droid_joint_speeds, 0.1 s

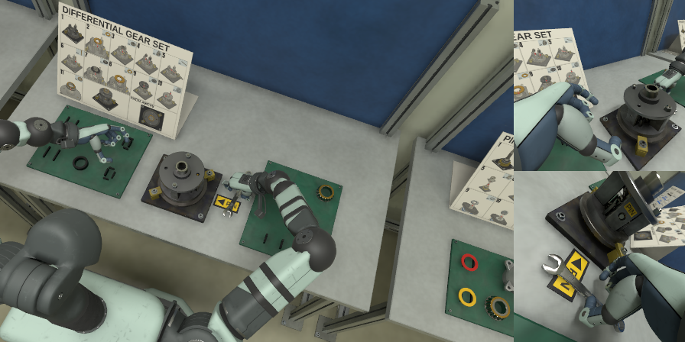R joints 117 35 30 91 4 -33 -97, 518 -159 883, 0 3 -100, 17 99 3, 19, tips 14 17 91, 14 61 91, 6 37 62, -8 34 55. L joints 132 76 52 123 28 -13 -26, 455 166 1044, -13 -73 -67, -98 18 0, 39, tips 12 -4 97, 13 -75 98, 6 -36 62, -8 -34 55. Torso joints 715. Base. Camera 33 -221 2039, 45 2 -89, 31 -94 13

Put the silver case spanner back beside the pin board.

[-0.09, 0.00, -0.03, -0.05, -0.09, -0.04, -0.12, 0.80, 0.000, 0.000, 0.000, 0.000, 0.000, 0.000, 0.000, 0.000, 0.000, 0.000, 0.000, 0.000, 0.00, 0.00, 0.00, 0.01, 0.00, 0.00, 0.00, 0.51, 0.000, 0.000, 0.000, 0.000, 0.000, 0.000, 0.000, 0.000, 0.000, 0.000, 0.000, 0.000, 0.000, 0.000, 0.000, 0.00]
